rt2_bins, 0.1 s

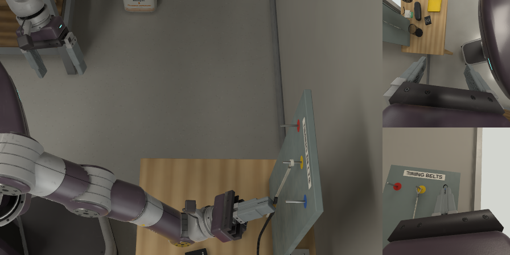R 595 -405 430, 75 -20 63, -44 -86 26, 1. L 272 40 445, 12 -43 -89, -86 40 -31, 94. Camera 332 -672 1488, 15 41 -90, 95 -32 1

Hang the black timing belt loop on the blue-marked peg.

0 132 126 127 128 128 128 254 128 128 128 128 128 128 0
